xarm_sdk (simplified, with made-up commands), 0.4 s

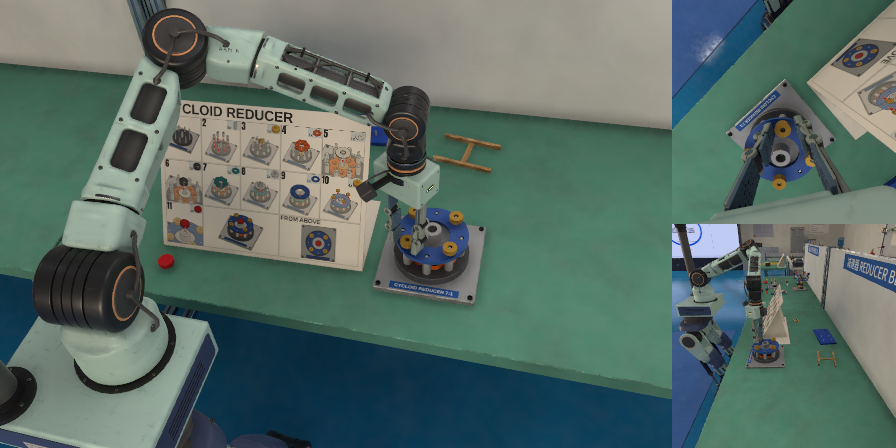R 405 -347 102, 0 1 -100, 45 89 1, 36. Base. Camera -387 -499 1024, 64 23 -74, 25 -96 -8
arm.set_servo_cartesian([405.3, -347.0, 101.8, 179.7, -0.1, 153.2])
arm.set_gripper_position(224)
base.move(0.0, 0.0, 0.0)

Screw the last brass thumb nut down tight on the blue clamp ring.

arm.set_servo_cartesian([405.8, -348.6, 102.4, 180.0, 0.1, 209.2])
base.move(0.1, 0.1, 0.0)
